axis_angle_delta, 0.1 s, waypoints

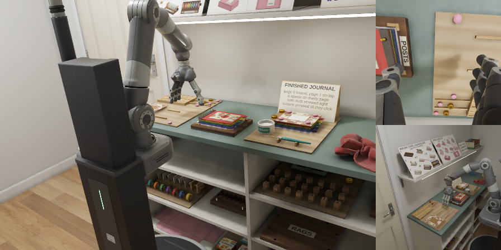R 528 121 928, 0 0 -100, 1 100 0, 146, tips 0 -85 178, 30 86 179, 0 84 179, -30 85 179. Base. Camera -722 -909 1435, 71 60 -37, 61 -79 -11

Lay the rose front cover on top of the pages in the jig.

position: -0.2 6.2 0.4; rotation: -0.11 -0.95 0.29 0.4; gripper: 15.0; thumb: 0.0 -0.2 -0.1; index: 0.0 0.0 -0.1; middle: 0.0 0.2 -0.1; ring: 0.0 0.1 0.0
base: 0.0 0.0 -0.1
